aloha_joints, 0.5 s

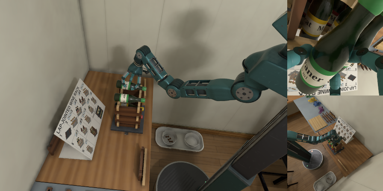R joints -11 51 74 -6 -105 -118, 620 168 289, -8 49 -87, -65 64 42, 50, tips 0 -47 152, 23 13 150, -23 13 149. Torso joints 773. Base. Camera 18 706 1026, 47 -53 -71, -68 -73 10
[-0.192, 0.883, 1.299, -0.104, -1.826, -2.054, 0.34, 0.000, -0.047, 0.152, 0.023, 0.013, 0.150, -0.023, 0.013, 0.149, 0.773, 0.000, 0.000, 0.000]

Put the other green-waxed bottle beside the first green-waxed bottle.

[-0.197, 0.878, 1.289, -0.120, -1.809, -2.066, 0.24, 0.000, -0.005, 0.136, 0.003, -0.014, 0.134, -0.018, -0.010, 0.143, 0.773, 0.000, 0.000, 0.000]
